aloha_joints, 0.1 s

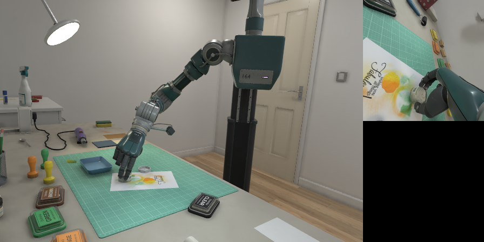R joints -16 45 6 107 25 -54 2, 444 -416 33, 3 -32 -95, 99 10 0, 37, tips 15 18 125, 24 69 126, 6 70 126, -10 40 66, -21 39 59. Torso joints 729. Camera 1180 -130 361, -97 -14 -18, -16 99 5
[-0.272, 0.786, 0.104, 1.870, 0.432, -0.946, 0.039, 0.38, 0.015, 0.018, 0.125, 0.024, 0.069, 0.126, 0.006, 0.070, 0.126, -0.010, 0.040, 0.066, -0.021, 0.039, 0.059, 0.729]

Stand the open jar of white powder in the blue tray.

[-0.276, 0.794, 0.112, 1.883, 0.442, -0.958, 0.042, 0.21, 0.017, 0.031, 0.122, 0.023, 0.064, 0.124, 0.006, 0.064, 0.124, -0.010, 0.040, 0.063, -0.021, 0.039, 0.057, 0.729]
